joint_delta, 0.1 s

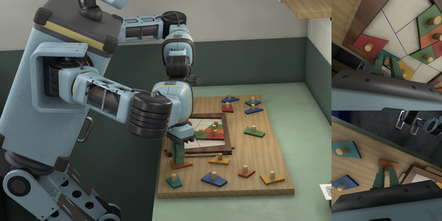R joints 112 52 -103 133 -104 80 50, 357 -204 41, -1 0 -100, -52 85 0, 13. L joints 116 25 -104 120 82 -78 118, 376 64 49, 0 0 -100, 38 -93 0, 21. Torso joints 404. Base. Camera 324 -1715 799, 0 93 -37, 100 -2 -6

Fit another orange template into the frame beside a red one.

R501500501500501500500498 L500500501500501500500507 B500500500
